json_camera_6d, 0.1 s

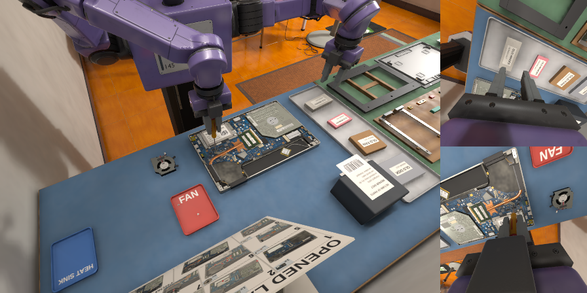R -19 -53 631, 4 62 78, -94 28 -17, 16. L 364 -217 750, 4 62 79, 64 59 -49, 34. Base. Camera 1390, -4 -62 -78
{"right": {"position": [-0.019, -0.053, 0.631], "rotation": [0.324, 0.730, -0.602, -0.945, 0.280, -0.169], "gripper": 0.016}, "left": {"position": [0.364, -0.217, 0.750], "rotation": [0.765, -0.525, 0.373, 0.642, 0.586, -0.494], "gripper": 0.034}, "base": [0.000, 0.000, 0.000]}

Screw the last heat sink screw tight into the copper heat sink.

{"right": {"position": [-0.018, -0.052, 0.632], "rotation": [-0.359, 0.738, -0.571, -0.932, -0.257, 0.255], "gripper": 0.000}, "left": {"position": [0.365, -0.217, 0.750], "rotation": [0.765, -0.525, 0.373, 0.642, 0.586, -0.494], "gripper": 0.034}, "base": [0.000, 0.000, 0.000]}
